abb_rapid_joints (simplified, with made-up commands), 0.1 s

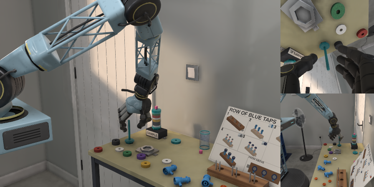R joints 38 58 50 113 -31 24 -129, 675 134 847, 6 48 -88, -89 42 17, 52, tips 0 -39 176, 30 36 178, 0 36 178, -30 37 178. Torso joints 523. Camera -224 -1079 1387, 60 76 -25, 78 -62 -2
MoveAbsJ [38.4,58.2,50.4,112.9,-31.1,24.1,-129.2], v10, fine, tool0;
g_MoveTo 51.7;
Set_thumb [0.0,-38.8,176.0];
Set_index [30.3,36.2,178.0];
Set_middle [0.0,36.2,178.0];
Set_ring [-30.3,36.6,177.8];
Set_torso [522.5];

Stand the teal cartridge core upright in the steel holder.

MoveAbsJ [37.4,59.3,49.9,112.4,-31.7,23.3,-129.4], v100, fine, tool0;
g_MoveTo 51.5;
Set_thumb [0.0,-39.3,176.1];
Set_index [30.3,36.1,178.1];
Set_middle [0.0,36.1,178.1];
Set_ring [-30.3,36.9,177.7];
